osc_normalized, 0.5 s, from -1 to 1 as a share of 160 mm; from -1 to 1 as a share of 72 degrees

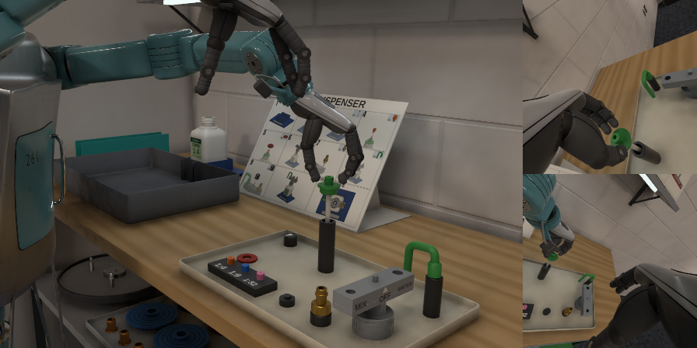R 502 -281 334, 0 0 -100, 100 0 0, 96, tips 15 -12 123, 21 106 124, 4 106 125. L 646 -99 176, 0 -1 -100, -98 19 0, 29, tips 15 -25 124, 24 -69 125, 7 -69 125. Base. Camera 452 -943 381, 9 97 -23, 100 -9 1

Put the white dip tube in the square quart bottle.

[0.000, 0.000, 0.000, 0.000, 0.000, 0.000, -1.00, 0.000, 0.000, 0.000, 0.000, 0.000, 0.000, 0.000, 0.000, 0.000, -0.004, 0.000, -0.006, 0.000, 0.000, 0.000, 0.60, 0.000, -0.048, -0.001, 0.001, 0.043, -0.002, -0.001, 0.045, -0.002, 0.000, 0.000, 0.000]
